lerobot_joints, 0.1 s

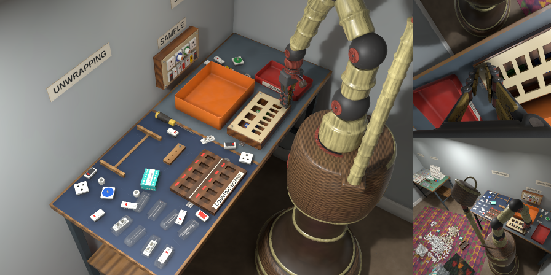R joints 52 0 44 118 0 18 -7, 251 -277 66, 0 0 -100, 70 71 0, 15. Torso joints 257. Base. Camera 248 1228 1474, 16 -64 -75, -97 -24 0
{"j1.pos": 51.6, "j2.pos": -0.3, "j3.pos": 44.3, "j4.pos": 117.8, "j5.pos": 0.1, "j6.pos": 18.3, "j7.pos": -6.9, "grip.pos": 12, "t1.pos": 257.0, "forward.pos": 0.0, "left.pos": 0.0, "turn_left.pos": 0.0}

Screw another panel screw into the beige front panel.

{"j1.pos": 51.1, "j2.pos": -0.4, "j3.pos": 44.2, "j4.pos": 118.0, "j5.pos": -0.3, "j6.pos": 18.3, "j7.pos": -36.6, "grip.pos": 12, "t1.pos": 257.0, "forward.pos": 0.0, "left.pos": -0.2, "turn_left.pos": 0.0}
